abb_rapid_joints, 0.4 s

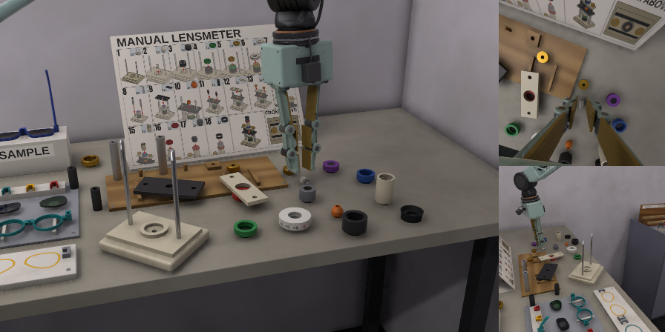R joints -19 67 52 -6 65 127, 1008 306 50, -3 -12 -99, 97 -25 0, 24. Torso joints 203. Base. Camera 194 -435 547, 61 67 -42, 74 -67 -1
MoveAbsJ [-19.3,67.4,52.2,-6.4,64.6,126.8], vmax, fine, tool0;
g_MoveTo 23.6;
Set_torso [202.6];
Set_base [0.0,0.0,0.0];

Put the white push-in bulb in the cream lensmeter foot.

MoveAbsJ [-19.3,68.7,52.5,-6.5,62.9,127.0], vmax, fine, tool0;
Set_base [-0.1,0.1,0.0];
